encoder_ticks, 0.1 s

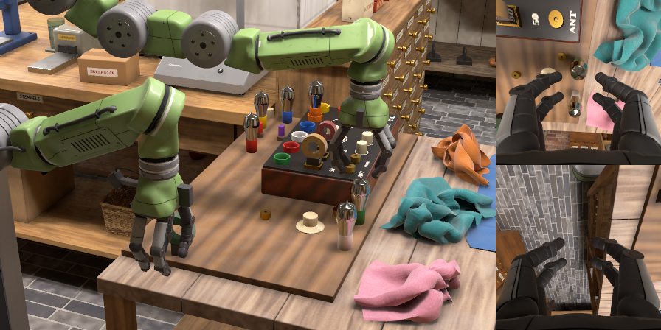R joints -2 -16 93 37 118 150 30, 503 -180 152, 0 0 -100, 0 100 0, 40, tips 18 -28 146, 18 28 146, -18 28 146, -18 -28 146. L joints 7 61 14 25 43 -123 -139, 705 269 150, 0 0 -100, 100 8 0, 49, tips 19 33 147, 18 -32 146, -18 -32 147, -18 33 146. Torso joints 744. Base. Camera 1036 -1121 821, -34 84 -43, 93 38 0
2021,1868,3104,2467,3389,3759,2392,40,18,-28,146,18,28,146,-18,28,146,-18,-28,146,2123,2737,2210,2331,2537,643,468,49,19,33,147,18,-32,146,-18,-32,147,-18,33,146,744,0,0,2048

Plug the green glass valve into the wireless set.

2021,1868,3103,2467,3389,3759,2392,40,18,-28,146,18,28,147,-18,28,147,-18,-28,147,2116,2746,2182,2335,2524,665,417,49,19,33,147,18,-32,146,-18,-33,147,-18,33,146,744,0,0,2048
